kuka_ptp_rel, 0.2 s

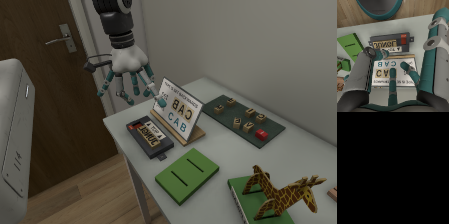R joints -38 25 127 -10 29 11, 389 233 159, 3 -8 -100, 81 59 -2, 40, tips 0 -28 147, 109 -36 133, 17 22 147, -17 23 146, -113 -37 130. Torso joints 832. Base. Camera 267 -270 482, 31 73 -61, 89 -45 -7

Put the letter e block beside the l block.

PTP_REL {A1 3.72, A2 -4.66, A3 -2.46, A4 2.17, A5 6.58, A6 -7.11}
GRIP(39.9)
SET_index({index_x -1.8, index_y 0.0, index_z 1.8})
